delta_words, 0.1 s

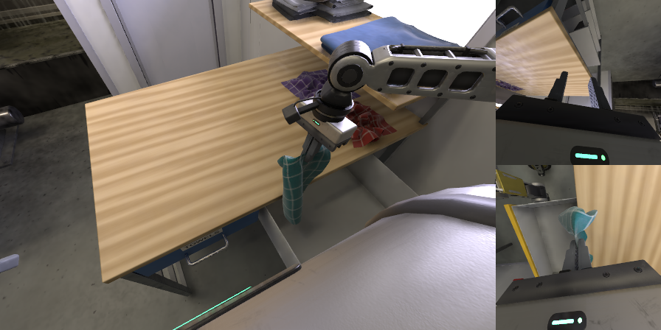R 140 384 303, -10 99 -7, -56 0 83, 3. L -425 378 72, 7 82 57, -99 0 13, 40. Base. Head -26 54. Camera 1345, 0 81 58, 100 0 0

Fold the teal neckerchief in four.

R left 14 down 12 away 22 tipaway 1 tipright 1 close 3 L right 0 B500500500
